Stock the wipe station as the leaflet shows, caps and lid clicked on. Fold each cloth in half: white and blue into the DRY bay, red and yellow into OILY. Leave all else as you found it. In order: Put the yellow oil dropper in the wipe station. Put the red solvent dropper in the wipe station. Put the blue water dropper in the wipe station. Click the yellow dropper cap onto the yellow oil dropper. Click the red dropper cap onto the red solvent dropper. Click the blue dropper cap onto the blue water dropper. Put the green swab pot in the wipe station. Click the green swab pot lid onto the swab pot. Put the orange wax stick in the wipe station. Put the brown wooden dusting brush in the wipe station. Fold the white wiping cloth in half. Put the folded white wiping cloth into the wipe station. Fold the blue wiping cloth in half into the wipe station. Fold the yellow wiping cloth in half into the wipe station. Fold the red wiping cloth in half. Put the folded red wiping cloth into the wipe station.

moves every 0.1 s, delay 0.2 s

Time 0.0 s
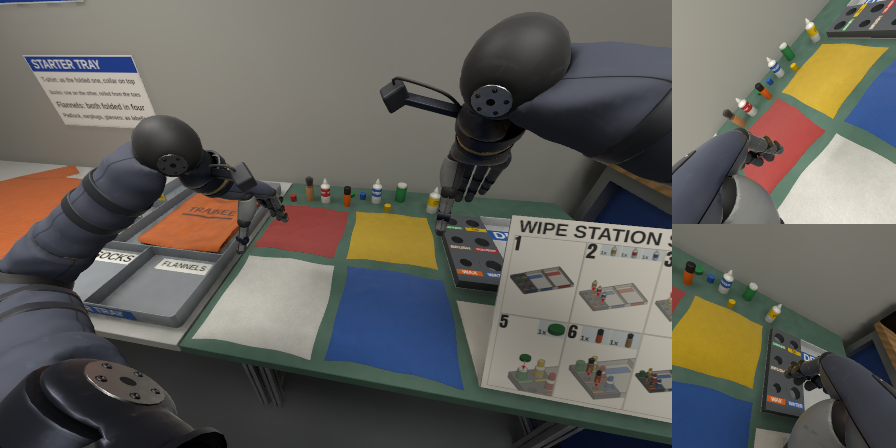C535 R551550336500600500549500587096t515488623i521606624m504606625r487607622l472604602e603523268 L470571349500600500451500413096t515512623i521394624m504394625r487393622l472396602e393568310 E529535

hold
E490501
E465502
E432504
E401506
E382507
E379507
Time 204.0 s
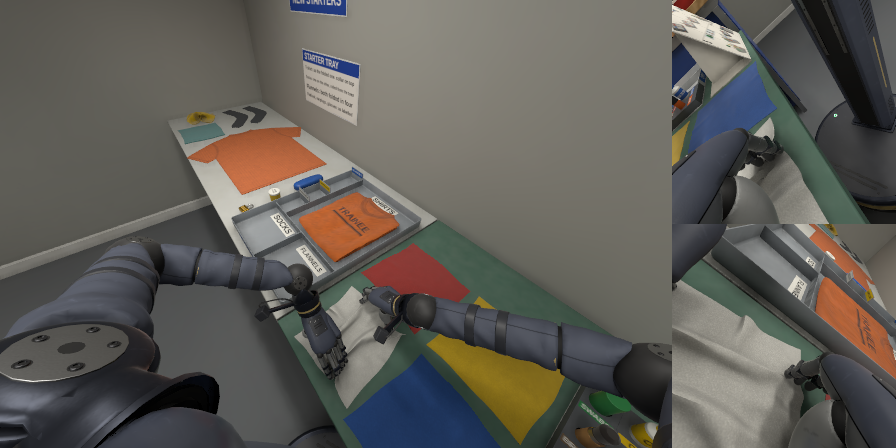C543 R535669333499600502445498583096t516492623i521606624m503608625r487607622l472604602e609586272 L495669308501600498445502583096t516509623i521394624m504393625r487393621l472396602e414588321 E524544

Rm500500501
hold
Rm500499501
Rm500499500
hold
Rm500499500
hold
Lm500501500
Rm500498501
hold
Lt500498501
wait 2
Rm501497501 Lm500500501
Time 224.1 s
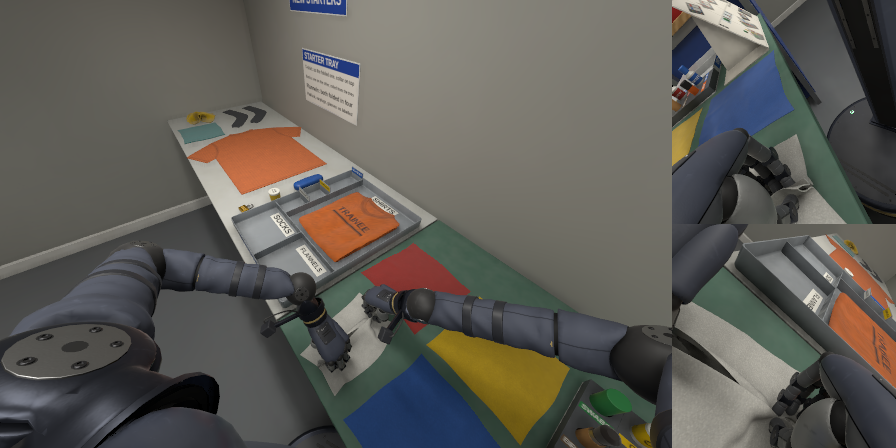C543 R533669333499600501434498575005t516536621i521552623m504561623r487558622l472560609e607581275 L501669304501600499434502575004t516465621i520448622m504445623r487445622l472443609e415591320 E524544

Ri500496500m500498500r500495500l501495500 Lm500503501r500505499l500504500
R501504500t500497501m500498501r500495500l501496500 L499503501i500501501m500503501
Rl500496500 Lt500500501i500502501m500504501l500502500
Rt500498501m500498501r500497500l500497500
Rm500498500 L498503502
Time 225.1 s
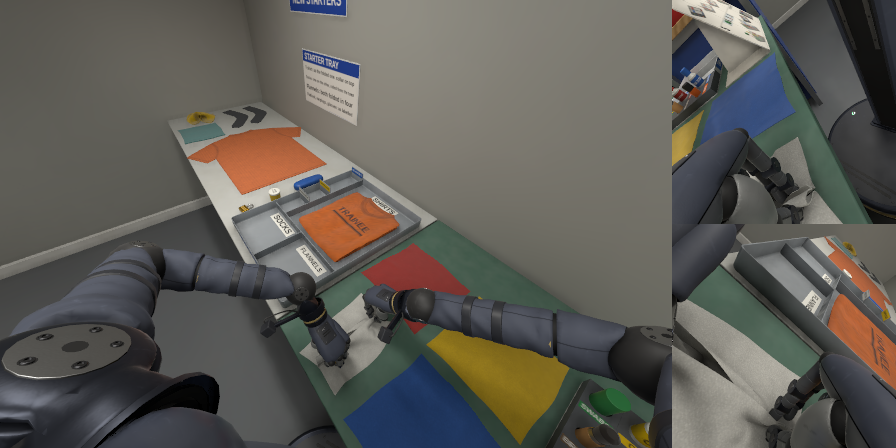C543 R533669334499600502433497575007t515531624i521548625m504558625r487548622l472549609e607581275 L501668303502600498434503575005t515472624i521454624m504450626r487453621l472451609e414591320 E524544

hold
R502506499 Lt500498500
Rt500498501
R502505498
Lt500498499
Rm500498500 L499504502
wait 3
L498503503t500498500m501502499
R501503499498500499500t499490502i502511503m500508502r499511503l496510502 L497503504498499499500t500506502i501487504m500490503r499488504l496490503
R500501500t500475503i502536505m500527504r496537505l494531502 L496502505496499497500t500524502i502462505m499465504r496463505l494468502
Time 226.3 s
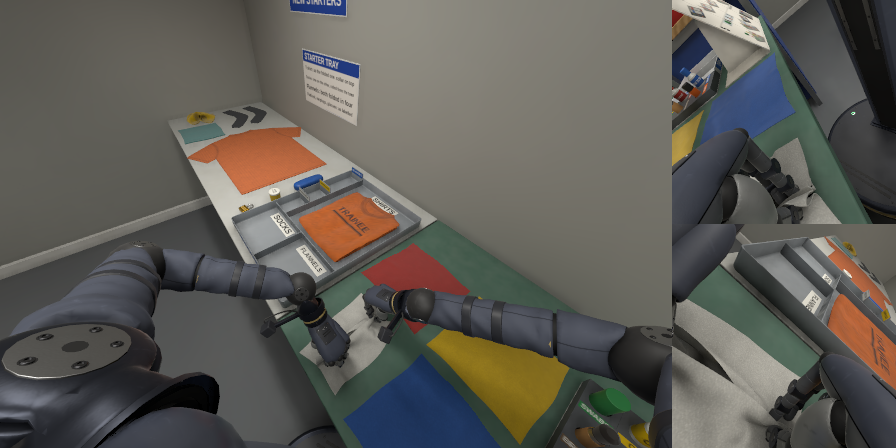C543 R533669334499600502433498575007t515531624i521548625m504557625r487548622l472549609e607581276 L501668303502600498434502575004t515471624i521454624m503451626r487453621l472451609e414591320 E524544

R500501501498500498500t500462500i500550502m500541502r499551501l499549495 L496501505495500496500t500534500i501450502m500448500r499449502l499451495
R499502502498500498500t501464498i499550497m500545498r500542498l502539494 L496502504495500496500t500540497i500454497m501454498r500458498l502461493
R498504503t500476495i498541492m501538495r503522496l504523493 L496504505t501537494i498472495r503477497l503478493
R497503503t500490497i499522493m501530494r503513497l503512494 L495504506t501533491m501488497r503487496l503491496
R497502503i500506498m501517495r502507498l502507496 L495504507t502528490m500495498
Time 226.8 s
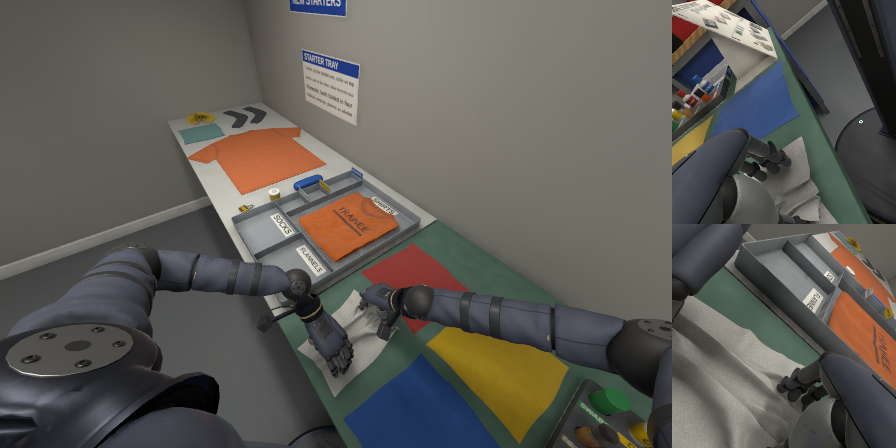C543 R532668335501600500434501575088t516494625i521598627m504596627r485598624l470596607e605580278 L500667305508599491434512574079t514495627i523402627m504400627r485402624l470404606e412590319 E524544

R498500503i501497501m500502499 L496503505t501519491r501495498l502496498
R499499502i501495502m499493502 L497501502t501509495l501497498
R499500501m499490503 L499500501t500498501
R499500501m499493502 L499500502t500488507
R498500501m500495501 L498500502t499486507
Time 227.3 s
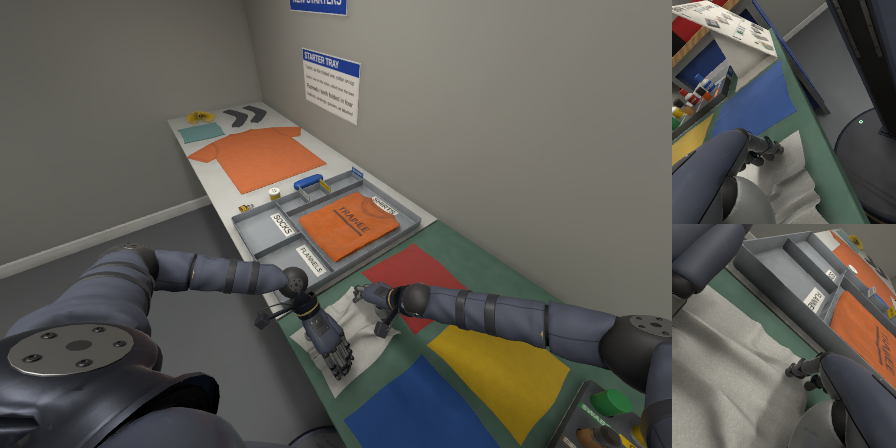C543 R532669335501600499433501575096t515487623i521607624m504612623r488607622l472605602e604579278 L499668306508599491434512574096t516528615i521395624m504393625r488393621l472397603e412590318 E524544

R498500502m500497501 L498500502t499489505
Rm500497501 L499501501t499489504
R499501501 L499502501t499489504
R498501502 L499502501t499489504
L499501501t499489504
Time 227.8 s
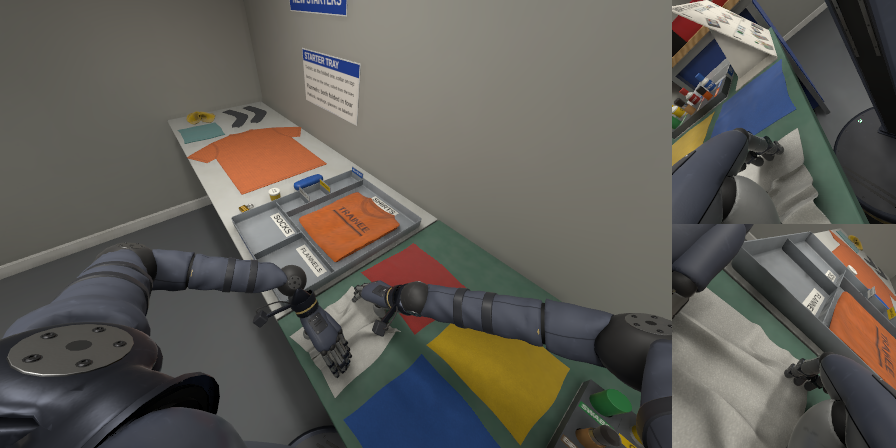C543 R531669336501600499433501575096t515487623i521606624m504606625r488607622l472605602e603580279 L498668307508599492434511574096t516518621i521395624m504393625r488393621l473397603e411589318 E524544

R498501502m501501500 L499501502t499489504
Rm501502500 L499502502
R499501502m501503500 L499502501t498490503
R498501502m501504500 L499502501
R498501502m500505500 L499502501
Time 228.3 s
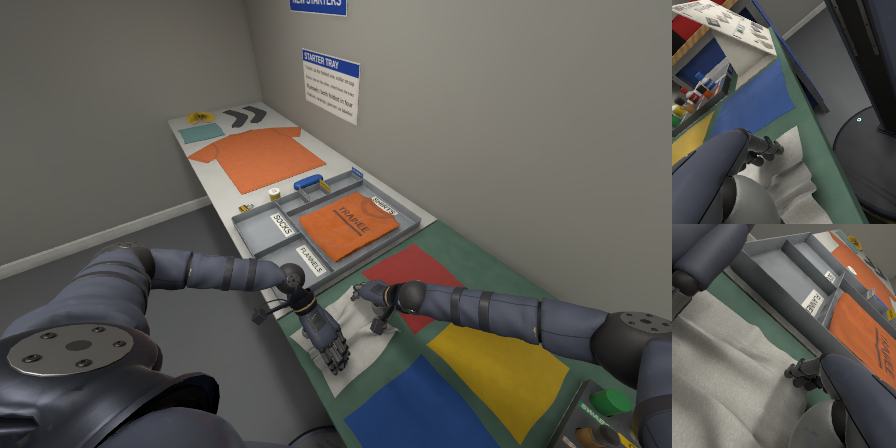C543 R530668337501600499433501575096t515487623i521606624m504603626r488607622l472605602e602580279 L497668309507599492433511574096t516512623i521395624m504393625r488393621l473397603e410589318 E524544

R498501502 L498502502t498493502
R498501502m500505499 L498502502
R498501502m500505499 L499503502t498496501
R499501502 L499503502t498498501
R499501503 L498502503t498500500
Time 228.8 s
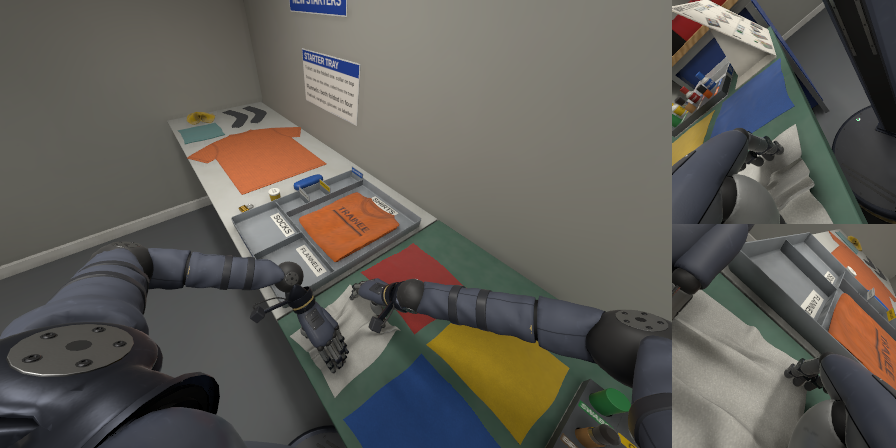C543 R529668338501600499433501575096t515487623i521606624m504606626r488607622l472605602e601580280 L495668310507599492434511574096t515507625i521395624m504393625r488393621l472397603e410589318 E524544

R498500503 L498502503t498501500
R498500502 L498502503t498503499
R498500502m500501500 L497502503t497505499
R499501502 L497502503t497507498
R499501503m500499500 L497503504t498509497
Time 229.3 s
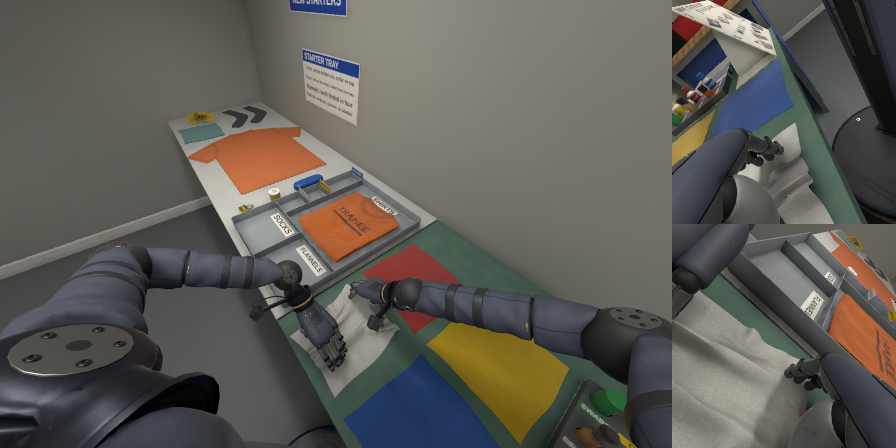C543 R528668339501600499433501575096t515487623i521606624m504609625r488607622l472605602e600579281 L495667311508599492434511574095t516504625i521395624m504393625r488393621l472397603e409588317 E524544

R498500502m499499500 Lt499509497
R498500502m499499500 L497502504t499510497
R498500503 L497502504t500509497
Rm500499500 L497502503t500508497
R499501501 Lt501506498
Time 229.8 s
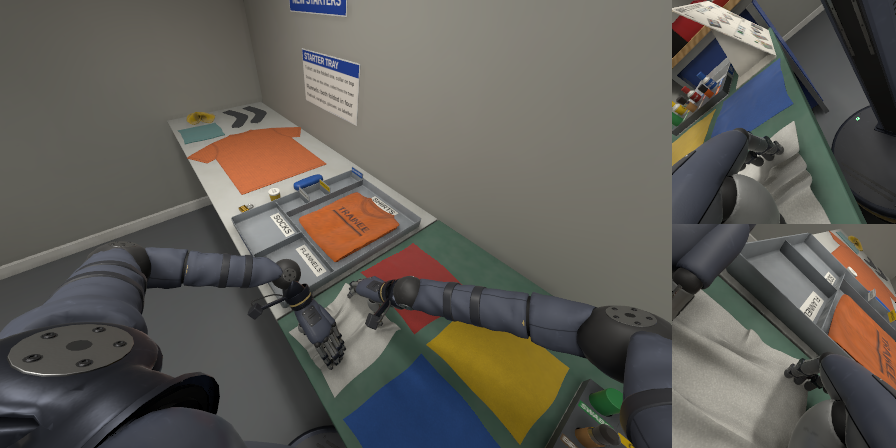C543 R527668340501600499433501575096t515487623i521606624m504607625r488607622l472605602e599579281 L493668312508599492434511574096t513511623i521395624m504393625r488393621l472397603e409588317 E524544

L499502501
Lt502502500
hold
Lt503501500
Lt503500500
hold
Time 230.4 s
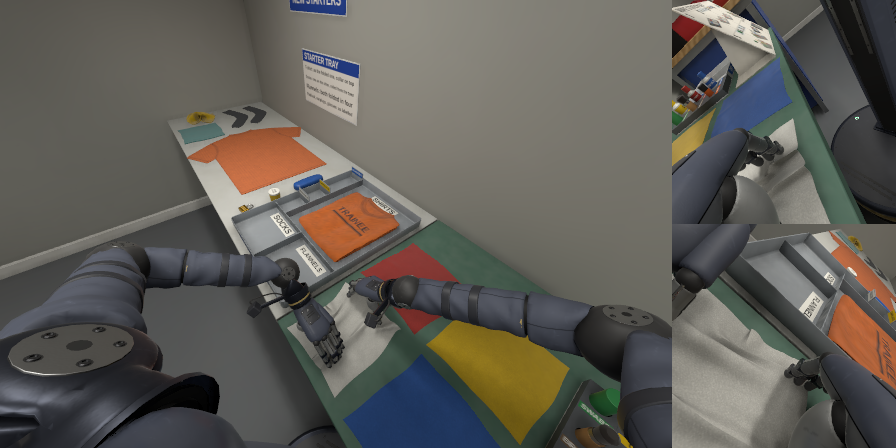C543 R527669340501600499433501575096t515487623i521606624m504606625r488607622l472605602e598580281 L493668312508599492434511574096t514515622i521395624m504393625r488393621l472397603e409588317 E524544

Lt503499501
Lt503498501
hold
Lt503498501
Lt503497501
Rm501501500 Lt504497501
Lt504497501
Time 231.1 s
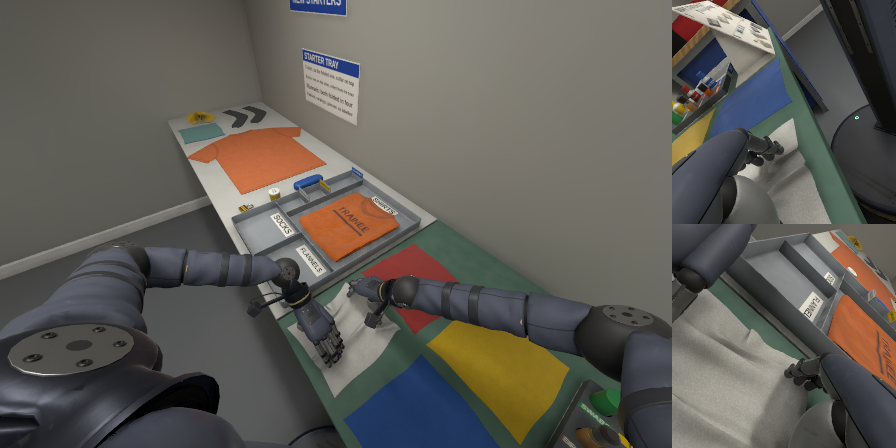C543 R527669340501600499433501575096t515487623i521606624m504606625r488607622l472605602e599580281 L493668313508599492434511574096t514514622i521395624m504393625r488393621l472397603e409588317 E524544

hold
Lt503496502
Ri499500500
hold
Lt503496501
hold
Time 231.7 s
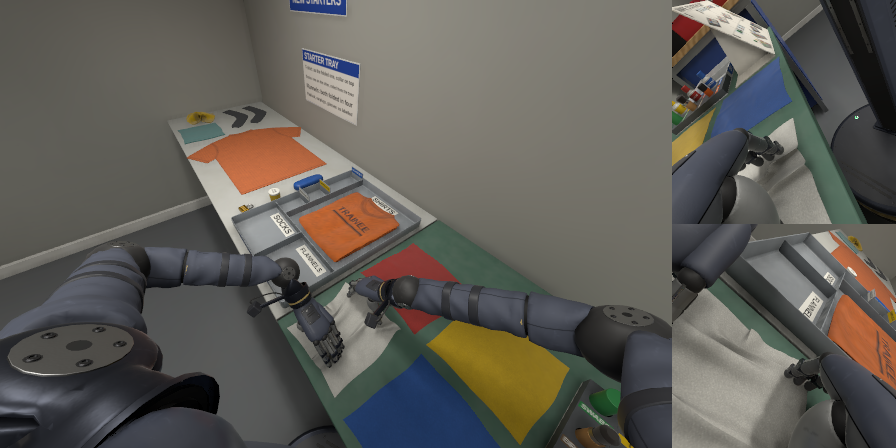C543 R527669340501600499433501575096t515487623i521606624m504606625r488607622l472605602e599580281 L493668313508599492434511574096t515513623i521395624m504393625r488393621l472396603e409588317 E524544

Ri501500500 Lt503496502
hold
hold
hold
Rm500501500
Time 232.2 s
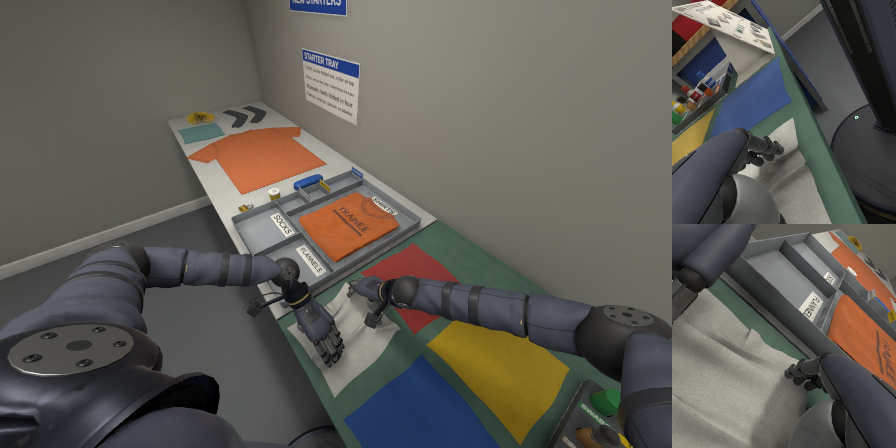C543 R527669340501600499433501575096t515487623i521606624m504606625r488607622l472605602e599580281 L493668313508599492434511574096t515513623i521395624m504393625r488393621l472396603e409588317 E524544

hold
Lt503495502
Rm500501501
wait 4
Rm500502499
hold
hold
hold
Lt502495501
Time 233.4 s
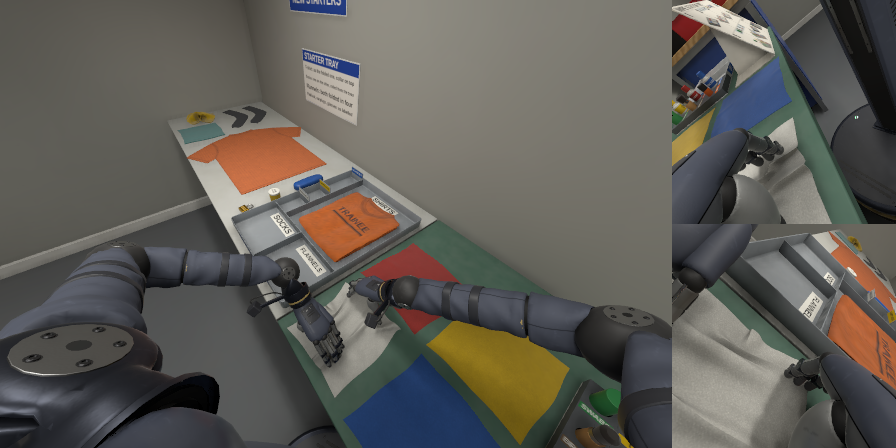C543 R527669340501600499433501575096t515487623i521606624m504606625r488607622l472605602e599580281 L493668313508599492434511574096t515512623i521395624m504393625r488393621l472396603e409588317 E524544

hold
Lt502496501
Lt502498501
Lt502500501
Lt502502500
Lt502503499
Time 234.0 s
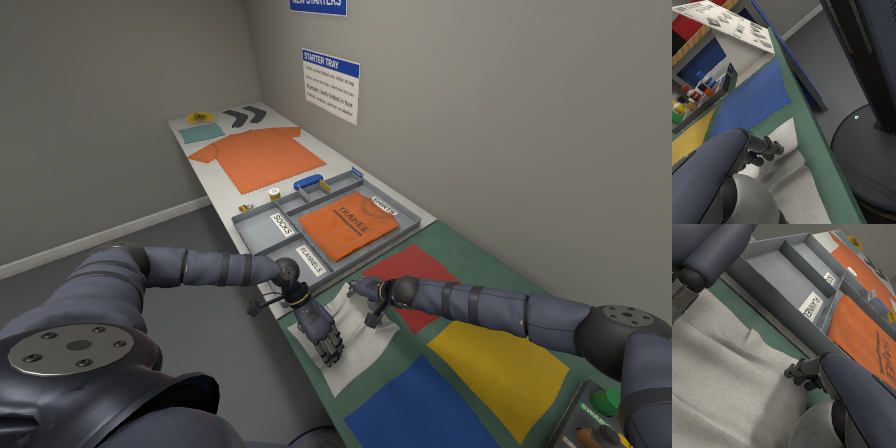C543 R527669340501600499433501575096t515487623i521606624m504606625r488607622l472605602e599580281 L493668313508599492434511574096t515512623i521395624m504393625r488393621l472396603e409588317 E524544

Lt502503498
hold
Lt504503499
hold
Lt504503499
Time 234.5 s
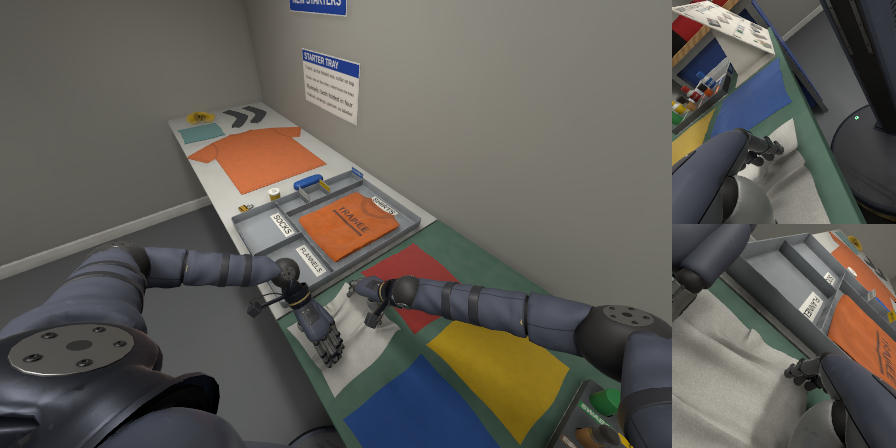C543 R527668340501600499433501575096t515487623i521606624m504606625r488607622l472605602e599580281 L493668312508599492434511574096t515515621i521395624m504393625r488393621l472396603e409588317 E524544

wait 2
Lt503501500
Lt502500500
hold
Lt502499500
hold
Lt503498501
Lt503497501
hold
Lt503496502
Lt503495502
hold
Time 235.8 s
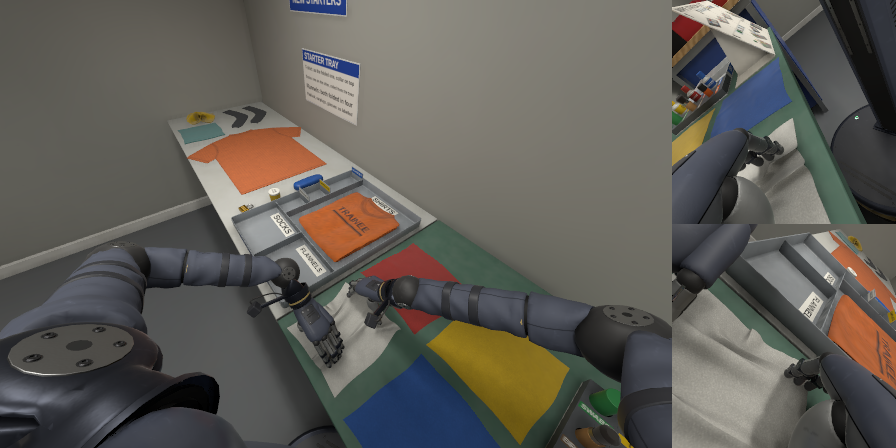C543 R527669340501600499433501575096t515487623i521606624m504606625r488607622l472605602e599580281 L493668313508599492434511574096t518516621i521395624m504393625r488393621l472396603e409588317 E524544

Lt502494502
Lt502494502
Rm501502500 Lt501493502
Lt501492502
hold
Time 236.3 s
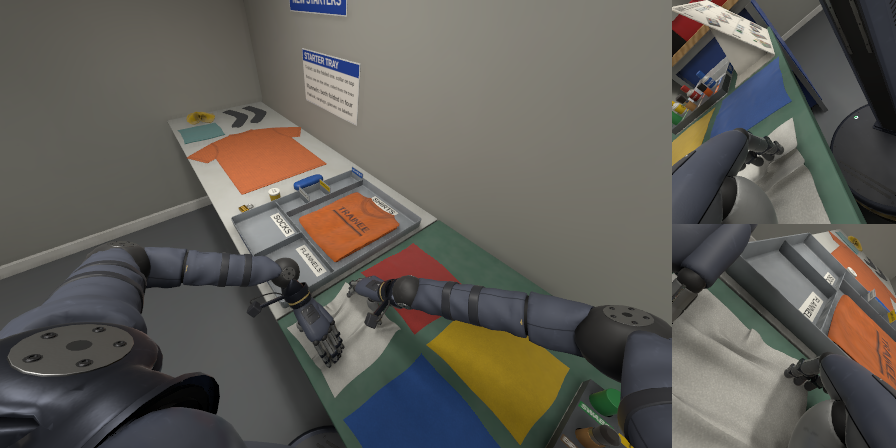C543 R527669340501600499433501575096t515487623i521606624m504606625r488607622l472605602e599580281 L493668313507599492434511574096t518515622i521395624m504393625r488393621l472396603e409588317 E524544

hold
Lt500494502
hold
Lt500494502
Lt500493502
hold
Rm500501499 Lt500492502
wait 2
Rm500501500 Lt500491502
Lt499491502
Ri499500500
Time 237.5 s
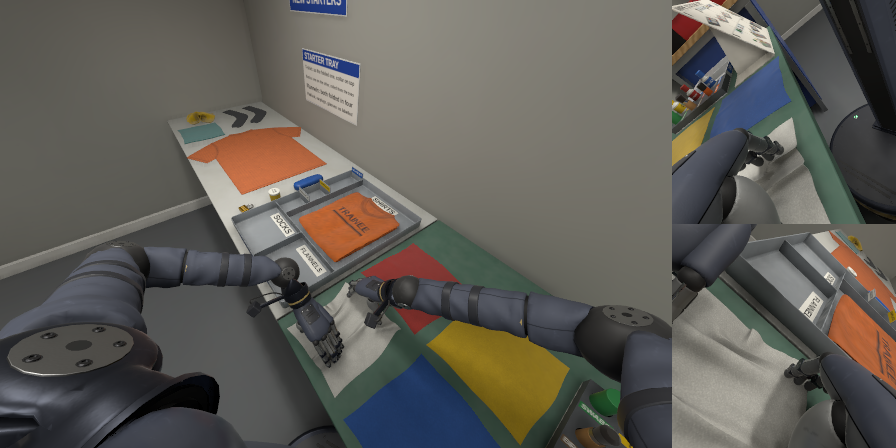C543 R527669340501600499433501575096t515487623i521606624m504607625r488607622l472605602e599580281 L493668313507599492434510574096t517512623i521395624m504393625r488393621l472396603e409588317 E524544

Lt499491502
hold
Lt499493501
Rm500501501 Lt499494501
Lt499496500
Lt498497500
hold
hold
Lt499496501
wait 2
Rm500501499
Lt498495501
Lt498496501
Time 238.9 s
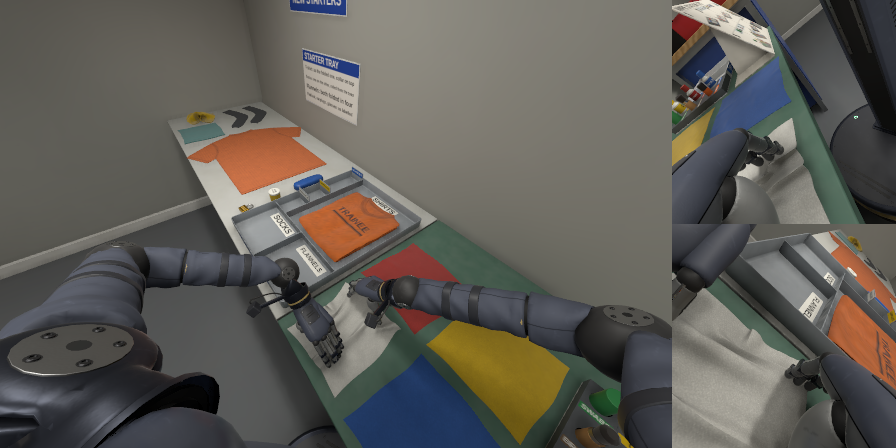C543 R527668340501600499433501575096t515487623i521606624m504606625r488607622l472605602e599580281 L493668313507599492434511574096t517512622i521395624m504393625r488393621l472396603e409588317 E524544

R500500501m500501500
Ri501500500
hold
hold
Lt498496500
hold
Lt497496500
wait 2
L502501499
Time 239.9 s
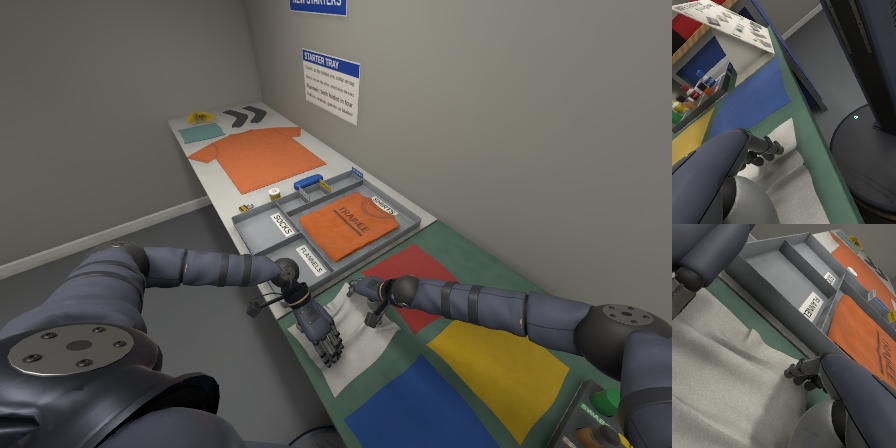C543 R527668340501600499433501575096t515487623i521606624m504607625r488607622l472605602e599579282 L493668313507599492433511574096t516511622i521395624m504393625r488393621l472396603e409588317 E524544

R500501499502500502500 L502501499503501502500
R501501499504500504500 L503501498506501506500
R502500499505500505500m500499500 L503500498508500507500
R502500499505500504500m500499500 L502500498507500506500t501503501
R502502497 L503500497504500504500t501504501m500501501
R503503496t500501500 L503501496
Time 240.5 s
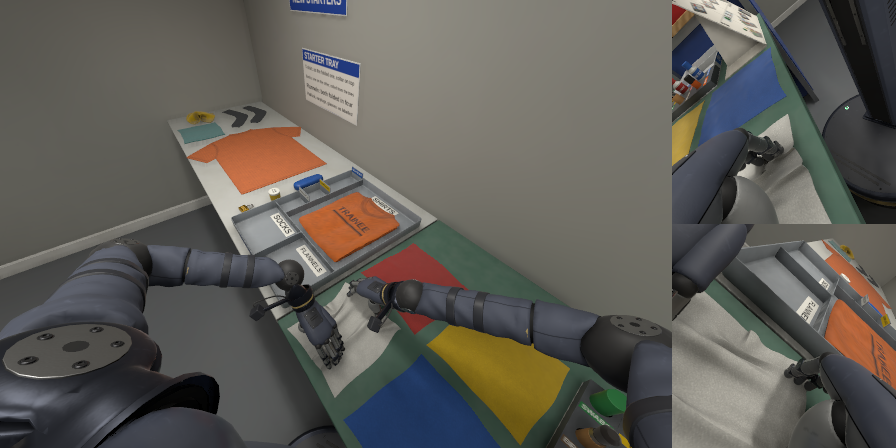C543 R527668340495600505433493574096t515487623i521606624m504607625r488607622l472605602e602584277 L493668312499600502433498575096t514508622i521395624m504393625r488393621l472396603e410587318 E524544

R504503495 L503503496t501501500
R506503495 L503503496
R506504494t501497499 L504502495m499496500
R506504494t501495499 L505502494m499494500
R507505494t501494498 L505502494m499491500
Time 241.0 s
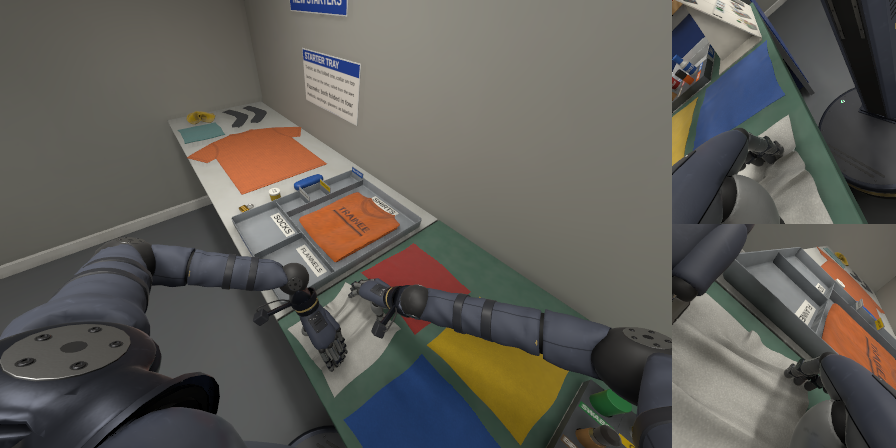C543 R529668338495600506433492574096t515492624i521606624m504606625r488607622l472605602e605584275 L495668311497600503433496574096t515512623i521395624m504399626r488393621l472396603e412588319 E524544

R507505494t502492498 L505502494m499489499
R507504493t502492497 L505502494m500488499
R508504493t502492498 L505502494m500487498
R507504494t502495498 L505501494m500488498
R506503494t501497499 L505501494
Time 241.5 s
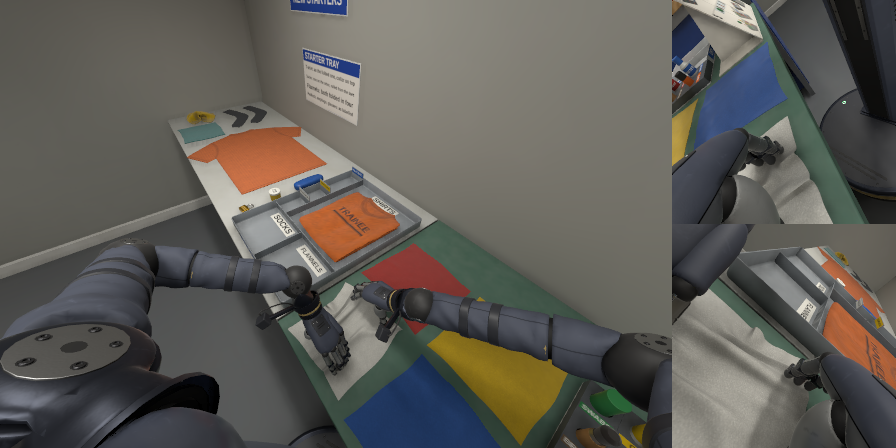C543 R531668336495600506433492574096t515491623i521606624m504606625r488607622l472605602e607585273 L497668308497600503433496574096t515512623i521395624m504397626r488393621l472396603e413589319 E524544

R506503493t501498499 L504501496
R506503494t501498500 L504501496m500499500
R506503494t501499500 L504502495m500501500
R506503494t501499500 L504502495m500501500
R507504494t501499500 L504503495
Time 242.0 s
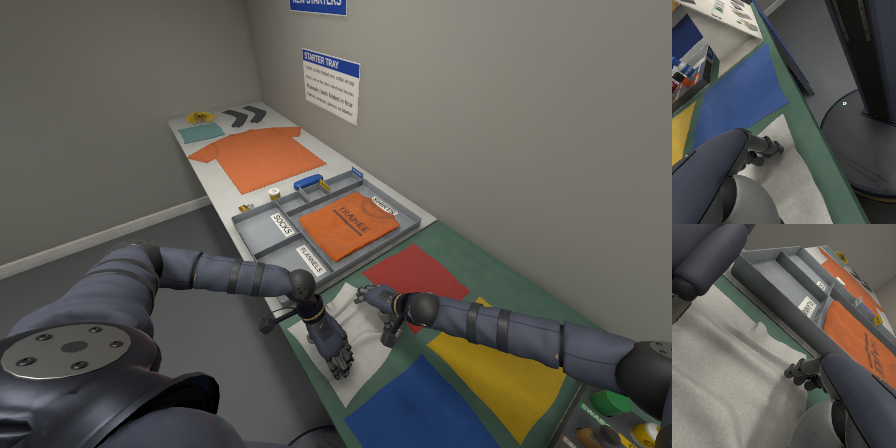C543 R533668333495600506433492574096t516494623i521606624m504606625r488607622l472605602e610585271 L499668306497600503434495575096t515512623i521395624m504390625r488393621l472396603e414590320 E524544

R507504494 L505502495m500498500
R506505493 L505502495
R506505494 L504502495
R506505495 L503502496m500493500
hold
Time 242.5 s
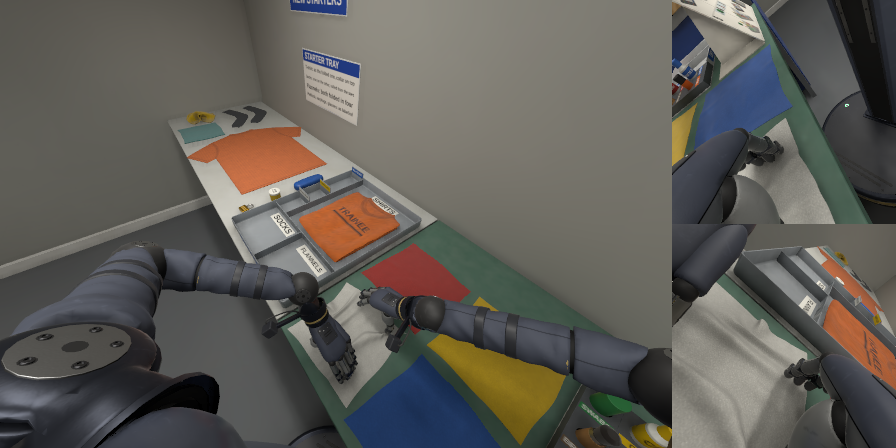C543 R535668331495600506433492574090t516501624i521606624m504606625r488607622l472605602e612585269 L501668304497600503433496574096t515512623i521395624m504397625r488393621l472396603e416591320 E524544

Lm500491500
Lm500489499
hold
Lm500488498
Lm500489498
hold
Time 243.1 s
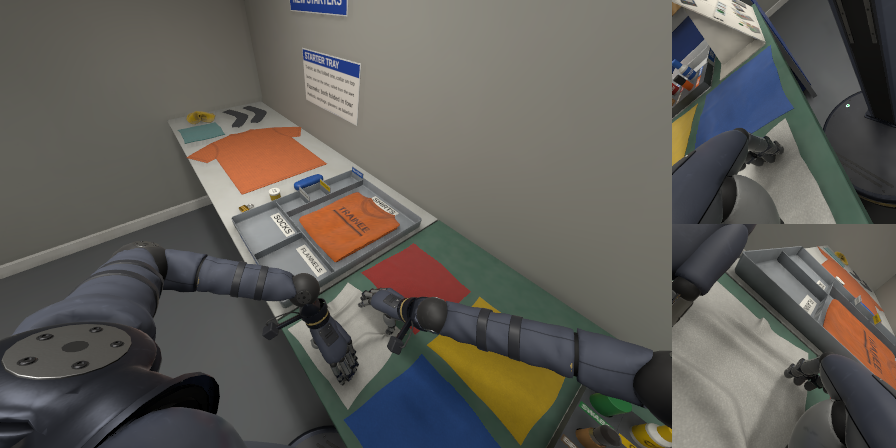C543 R536668331495600506433492574090t517501625i521606624m504606625r488607622l472605602e613585269 L501668304497600503433496574096t515512623i521395624m504395626r488393621l472396603e416591320 E524544

Lm499491498
Lm499494499
hold
Lm500497499
hold
Rt501491499 Lm500498500
Lm500499500
hold
Lm500500501
hold
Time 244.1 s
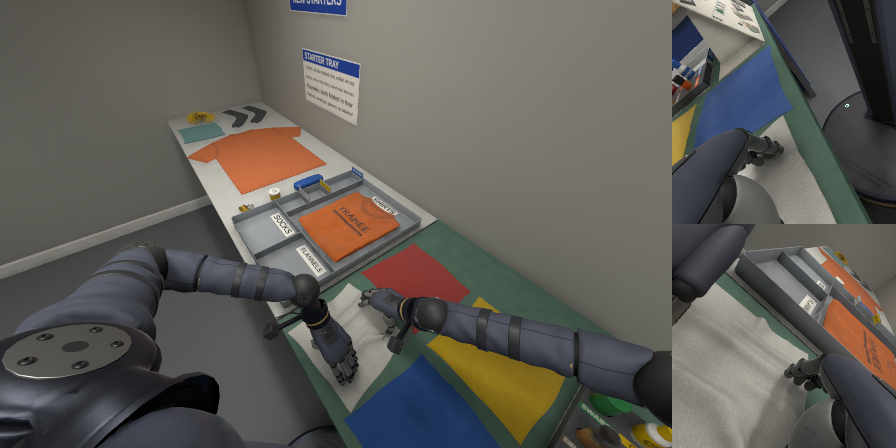C543 R536668331495600506433492574090t517501625i521606624m504606625r488607622l472605602e612585269 L501668303497600503434496575096t515512623i521395624m504391625r488393621l472396603e416591320 E524544

Lm500501501
hold
Rt501491498 Lm500501500
Lm500502500
R502505498
Lm500502501
Lm500503501
hold
hold
Lm500503501
Rt500492499 Lm500504501
hold
hold
Lm500504501
Lm500505501
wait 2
Lm500505501
hold
Rt500494498
Lm500506501
Rt500494499
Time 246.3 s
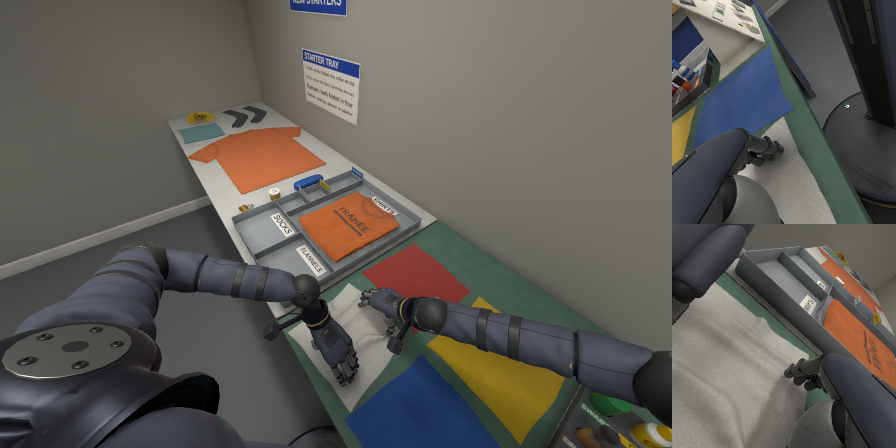C543 R535668331495600506433492574092t517499624i521606624m504606625r488607622l472605602e612585269 L502668303497600503434496575096t515512623i521395624m504393625r488393621l472396603e416591320 E524544

hold
Lm500506502
hold
hold
hold
Lm501506501
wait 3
L498502501501500501500
hold
hold
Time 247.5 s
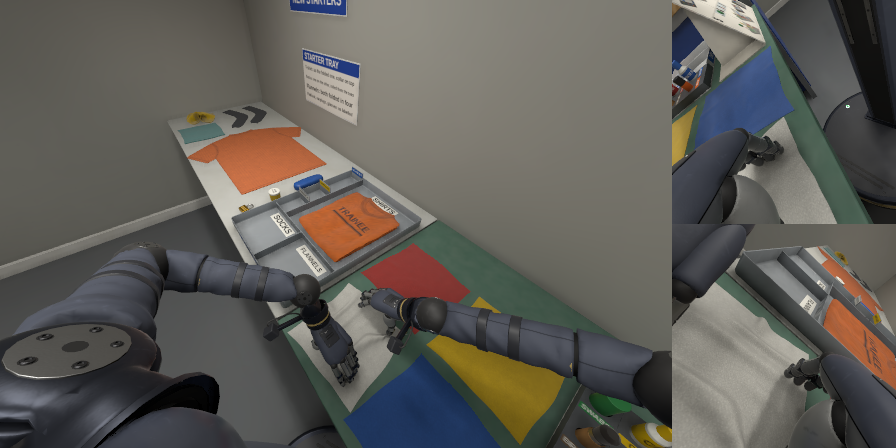C543 R535668331495600506433492574092t516499625i521606624m504606625r488607622l472605602e612585269 L502668303497600503434496575096t515512623i521395624m504394626r488393621l472396603e416591320 E524544

hold
hold
hold
Lm500506500
hold
Rt501494499 L499502502
Lm500504501
hold
Lm500503501
hold
hold
hold
hold
Lm500503501
Rt502494499
Lm500502501
hold
hold
hold
Lm500502501
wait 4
Lm500501501
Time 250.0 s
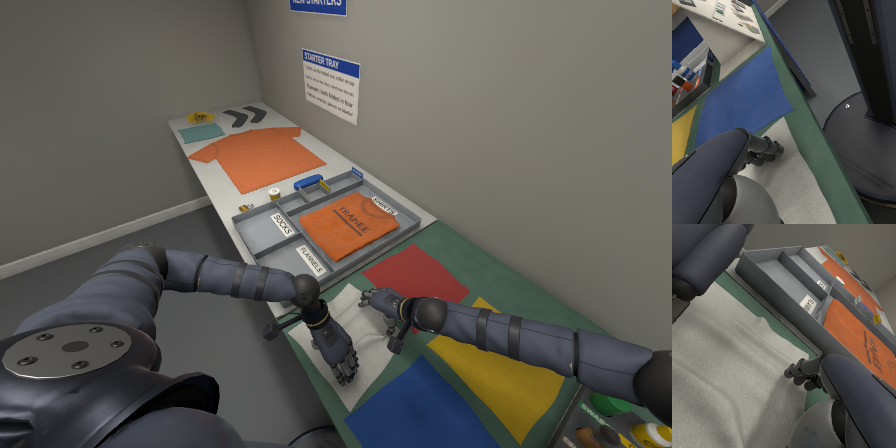C543 R536668331495600506433492574092t517499624i521606624m504606625r488607622l472605602e612585269 L501668303497600503434496575096t515512623i521395624m504394625r488393621l472396603e416591320 E524544

hold
hold
Lm499501500
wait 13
R502500498 L500500501500500500500m499501500
R502496498 L500499501499500499500
R500492502499500500500t501496499 L500497501
R497491504498500499500t498495500 L499496501499500499500m501499500
R494494507498500498500t497495500 L499498501498500498500
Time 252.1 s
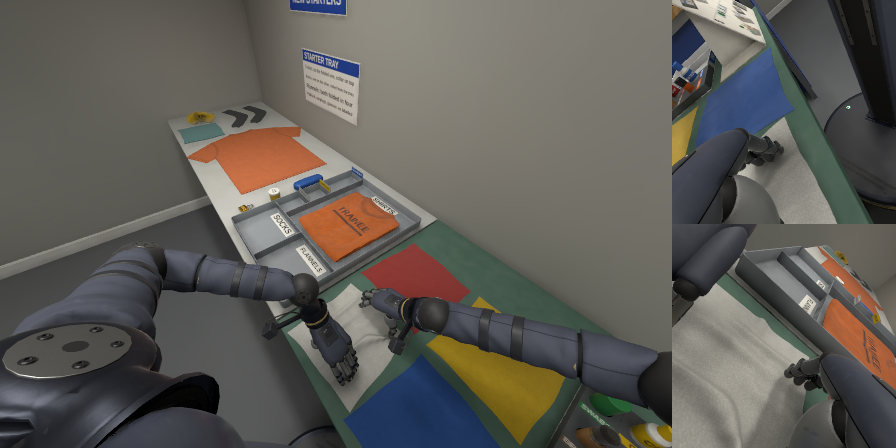C543 R536666330495600505433493574096t518493624i521606624m504606625r488607622l472605602e612583269 L501667303498600502434497575096t515512623i521395624m503395625r488393621l472396603e415591320 E524544

R492498509498500498500t497496500 L499500501
R493500510498500498500 L499500501498499499500
R494501509
R495504507499500499500 L500502500499500499500
R497508504 L500504500
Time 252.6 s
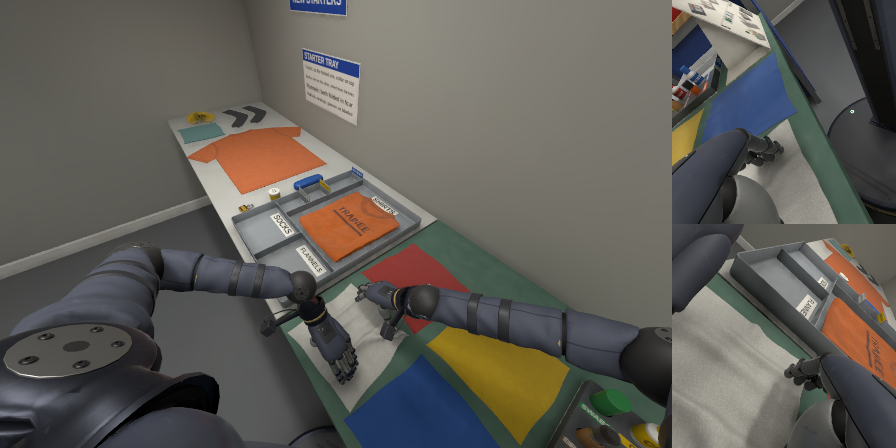C543 R532665335498600502433497574096t515488623i521606624m504606625r488607622l472605602e608580275 L501667304501600499433501574096t515512623i521395624m504394625r488393621l472396603e414591319 E524544

R499509502 L500505500
R500507500
L500502500
R499501499
hold
